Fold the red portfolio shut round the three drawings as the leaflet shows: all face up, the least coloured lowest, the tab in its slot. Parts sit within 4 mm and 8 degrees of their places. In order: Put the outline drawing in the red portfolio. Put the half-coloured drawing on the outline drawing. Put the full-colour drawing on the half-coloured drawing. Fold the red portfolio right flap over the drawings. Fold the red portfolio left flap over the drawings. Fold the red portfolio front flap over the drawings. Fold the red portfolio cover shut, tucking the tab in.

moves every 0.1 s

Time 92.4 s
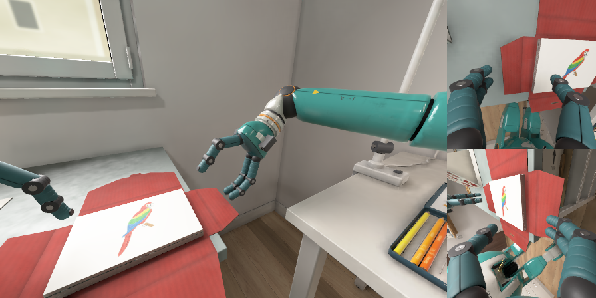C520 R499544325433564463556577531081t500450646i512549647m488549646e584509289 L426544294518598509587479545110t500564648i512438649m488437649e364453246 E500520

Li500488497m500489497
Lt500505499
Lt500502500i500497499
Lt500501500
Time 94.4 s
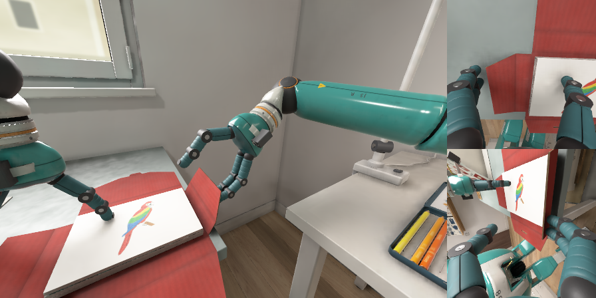C520 R491537315430560461553580529082t500450646i512549647m488549646e586511288 L429553304501600500588499547126t500577644i512426647m488427647e371463267 E500520

R475496486504500493500 Lt500495502
R474502485505500491500 Lt500495502
R474507486505500490500i500498500m500498501 L499505498498500503500
R477511487506500489500 L499505498t500495502
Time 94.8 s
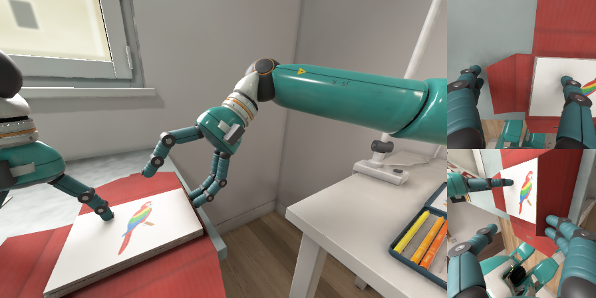C520 R481537309438571466562570534081t500450646i512548646m488548646e579508292 L429553304501600500589499547126t500576645i512426647m488427647e371463267 E500520

R479513489506500489500m500500501 Lt500494503
R485513492504500494500
R490512494501500498500i500500501m500498500
R494510497i500501500
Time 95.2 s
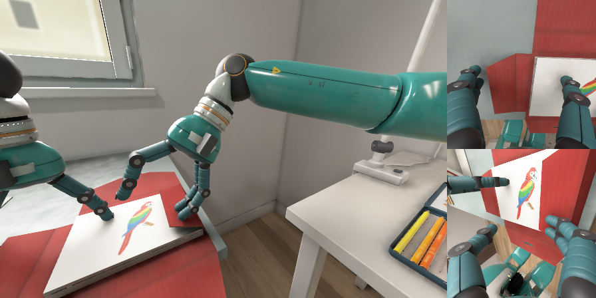C520 R474542306446579471569561538080t500450646i512547647m488548647e573506294 L429553304501600501588499547126t500576645i512426647m488427647e371463267 E500520

R497507499
R500504501 Lt500494502
R503502502m500501500
R504501503i500502500
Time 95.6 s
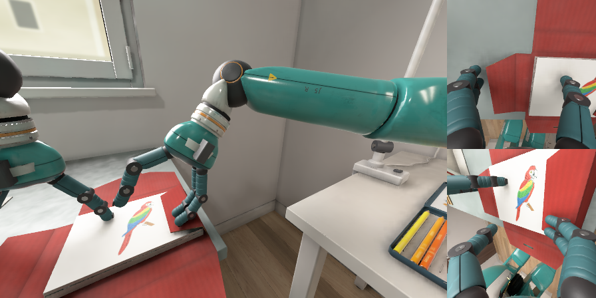C520 R473544305446579470569561538079t500450646i512547647m488547647e573507294 L429553304501600501588499547126t500576645i512426647m488427647e371463267 E500520

R504500503
R503500502i500503500m500502499
Rm500503499 Lt500493503
hold
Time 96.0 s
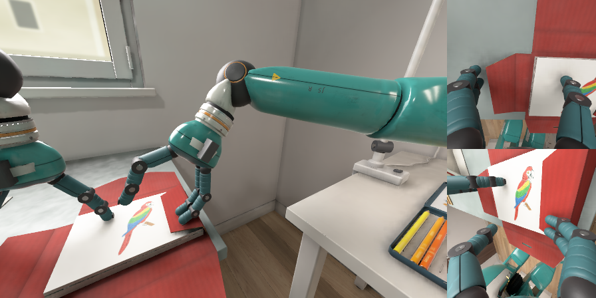C520 R475544306446579470569562538080t500450646i512547647m488547646e574507294 L429553304501600501588499547126t500576645i512426647m488427647e371463267 E500520

Ri500504500
hold
Lt500493503
Ri500504500
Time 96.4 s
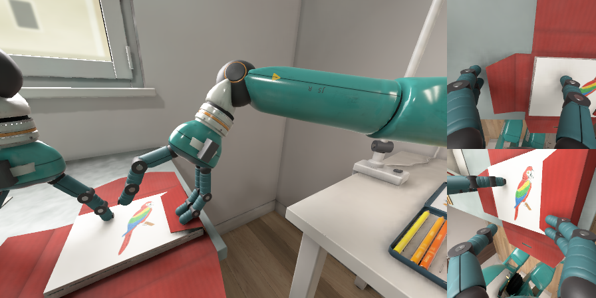C520 R475544306446579470569562538080t500450646i512547647m488548646e574507294 L429553304501600501588499547126t500576645i512426647m488427647e371463267 E500520

Ri500505500m500503501
R500501501 Lt500493503
R502501502
R503501503m500502500
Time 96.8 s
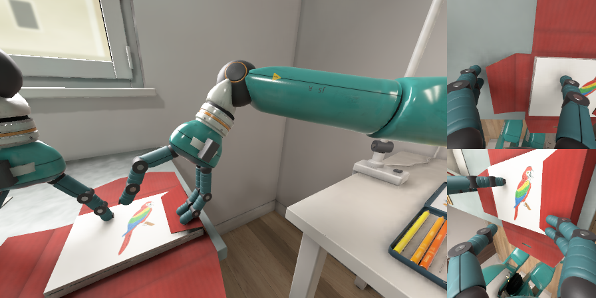C520 R475544306446579470569562538080t500450646i512548647m488548647e574507294 L429553304501600501588499547126t500575646i512426647m488427647e371463267 E500520

R503504502
R502506502 L499505498498500502500
L500502499501500497500t500493502
R500505501i500507500 L500498499504499491500t500493502
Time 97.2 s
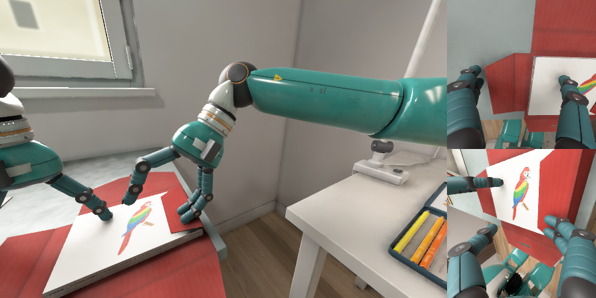C520 R476544307446579470569561538078t500451646i512545647m488545647e574507293 L429553303505600503588494547126t500571647i512426647m488427647e370462265 E500520

Rm500506500 L499495499506499487500
Ri500509500 L499492500508500485500t500502499
Rm500507500 L499492499509500484500t500506498
Ri500510500m500508500 L499492500508499485500
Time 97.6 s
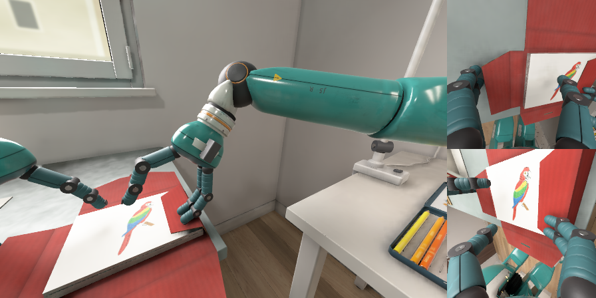C520 R476545307446579471569561538078t500450646i512545647m488546647e574507294 L429550303527595514584469545126t500572646i512426647m488427646e365458253 E500520

Ri500511499 L502494502505499490500
Rm500508499 L506497504502500496500
Ri500511499m500508499 L509496506
Ri500511499m500509499 L512493508
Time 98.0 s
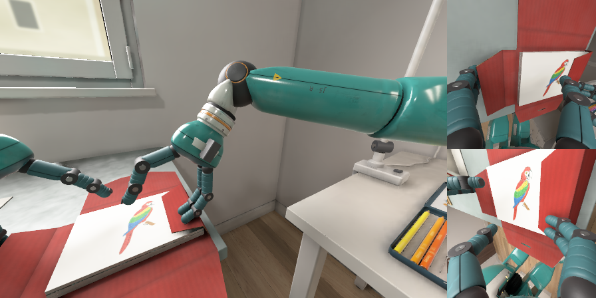C520 R476544307446579471570561538080t500450646i512547646m488547646e574507294 L432547305533593517582463544126t500575646i512424646m488425646e364456250 E500520

L512494507
Ri500511500 L510495505i500502501m500502501
L509490505
L511486506i500503501m500502502
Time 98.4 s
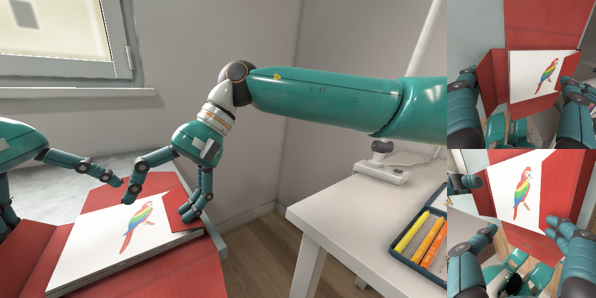C520 R476544307446579471569561538080t500451646i512548646m488548646e574507294 L436543307533593517582463544126t500575646i512425646m488425646e365457253 E500520

Rm500508500 L514485508i500503501m500502502
Ri500511499 L517488510499500501500m500502501
L520492512498500503500m500503501e510504525
Ri500511499 L523498514497501505500i500502501e517507534
